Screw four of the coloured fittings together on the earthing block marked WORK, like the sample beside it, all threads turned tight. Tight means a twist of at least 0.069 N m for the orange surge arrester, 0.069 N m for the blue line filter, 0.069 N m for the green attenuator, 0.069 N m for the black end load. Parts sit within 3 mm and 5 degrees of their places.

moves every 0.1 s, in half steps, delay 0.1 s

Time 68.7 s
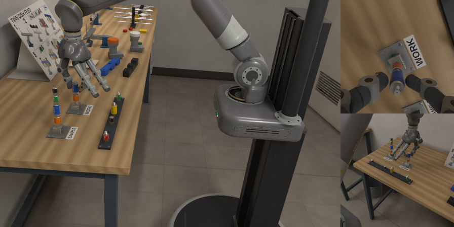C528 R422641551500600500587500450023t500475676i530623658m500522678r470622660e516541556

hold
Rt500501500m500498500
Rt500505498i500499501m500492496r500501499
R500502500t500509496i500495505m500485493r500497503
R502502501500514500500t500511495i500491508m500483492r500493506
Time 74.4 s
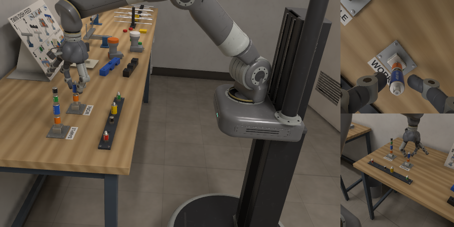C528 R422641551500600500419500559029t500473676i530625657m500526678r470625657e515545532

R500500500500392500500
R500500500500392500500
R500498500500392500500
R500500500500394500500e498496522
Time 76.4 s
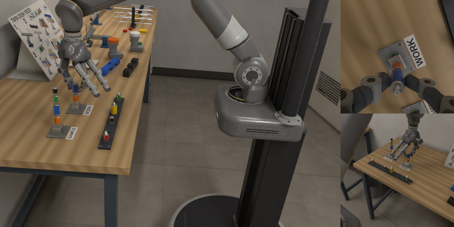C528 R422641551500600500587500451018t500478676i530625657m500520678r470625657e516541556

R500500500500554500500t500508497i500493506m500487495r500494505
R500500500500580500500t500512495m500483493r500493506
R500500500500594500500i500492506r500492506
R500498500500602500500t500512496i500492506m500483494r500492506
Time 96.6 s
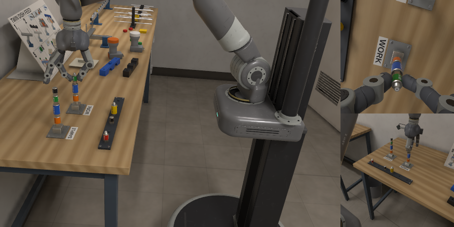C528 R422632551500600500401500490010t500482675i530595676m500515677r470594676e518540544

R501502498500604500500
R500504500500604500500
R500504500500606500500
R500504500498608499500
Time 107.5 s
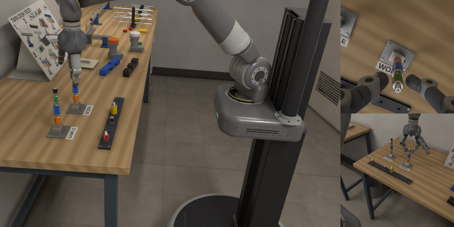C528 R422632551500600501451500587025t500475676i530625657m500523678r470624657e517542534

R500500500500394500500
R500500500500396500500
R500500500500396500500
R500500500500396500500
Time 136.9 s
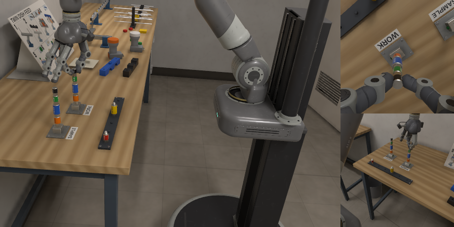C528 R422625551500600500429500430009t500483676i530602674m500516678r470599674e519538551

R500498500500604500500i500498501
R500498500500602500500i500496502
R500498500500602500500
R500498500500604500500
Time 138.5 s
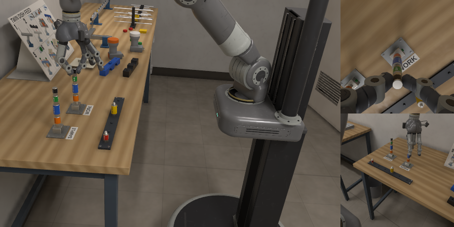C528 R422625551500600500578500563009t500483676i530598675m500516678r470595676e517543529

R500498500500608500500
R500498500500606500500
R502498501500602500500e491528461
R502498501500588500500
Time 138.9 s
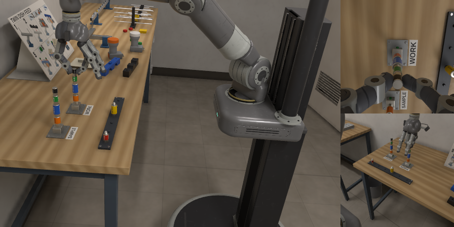C528 R422625551500600500600500495009t500483676i530598675m500516678r470595676e516548522

R500498500500568500500
R500498500500536500500
hold
R502498504
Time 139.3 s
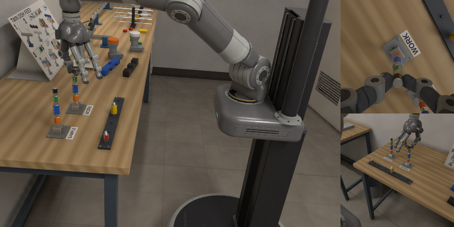C528 R422625551500600500580500440009t500483676i530598675m500515678r470595676e514552516

hold
Rt500515494i500499500m500478490
Rt500503499i500499500m500494498
R501496503t500499500i500501500m500501500
R501494503t500498500i500501500m500502500
R502492501t500500499m500499499
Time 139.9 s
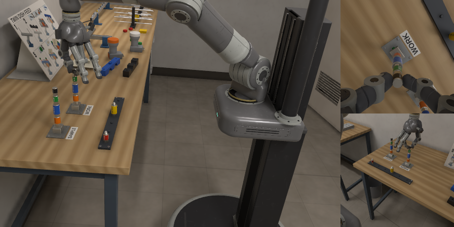C528 R422624551500600500579500439012t500482676i530597675m500517678r470595676e514552516

R502484501t500499499m500500499
R500472500t500492500i500506497m500507500r500507497
R500458500t500481500i500515491m500518500r500517491
R504448500t500477500i500520487m500523500r500518489
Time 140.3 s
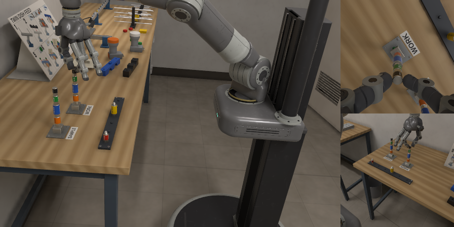C528 R422621551500600500579500439016t500479676i530599675m500519678r470596676e515551517

R513440498i500517488m500517500r500515490
R522436499t500490500i500511491m500508500r500512491
R532442501i500508493r500511491
R537452501t500499500r500508493
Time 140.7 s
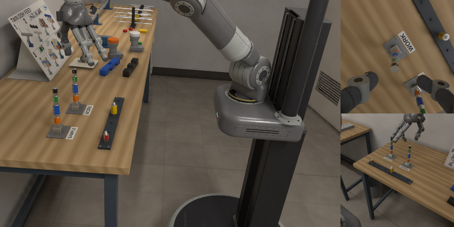C528 R424608551500600500579500439058t500458676i530619662m500540678r470616664e518547519

R533468499
R524480499r500503498
R513492501501502498500
hold
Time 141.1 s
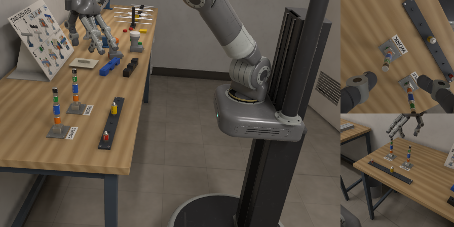C528 R431600551499600500579500439059t500457676i530624657m500540678r470624657e525541519

hold
hold
hold
hold
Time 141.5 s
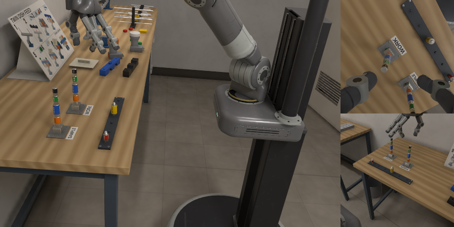C528 R432600552500600500579500439059t500457676i530624657m500540678r470625657e525541519

hold
hold
hold
hold
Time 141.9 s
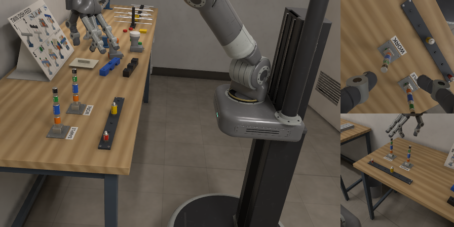C528 R432600552500600500579500439059t500457676i530624657m500540678r470625657e525541519

hold
hold
hold
hold
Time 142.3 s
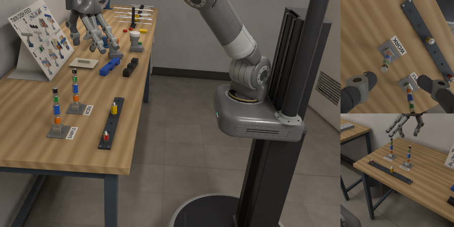C528 R432600552500600500579500439059t500457676i530624657m500540678r470625657e525541519

done
